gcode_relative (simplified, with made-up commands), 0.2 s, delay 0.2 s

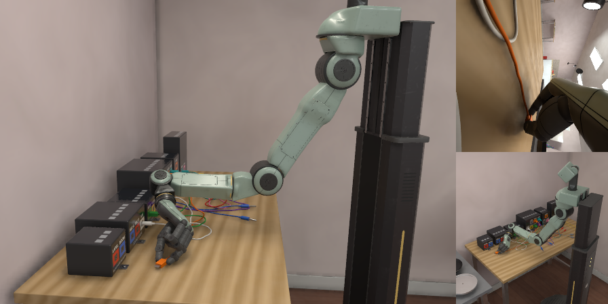R 628 152 15, 44 65 -62, -81 59 4, 4, tips 19 39 148, 21 73 150, 8 52 82, -13 49 73. Base. Camera 646 1164 525, -18 -96 -20, -98 18 1

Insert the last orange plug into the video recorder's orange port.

G91 G1 X-2.4 Y-2.9 Z9.7 A0.0 B0.0 C0.0 S0.0
M100 (thumb) 0.0 -1.1 0.0
M100 (index) 0.0 1.0 0.0
M100 (middle) 0.1 1.1 -0.5
M100 (ring) 0.0 0.3 -1.7
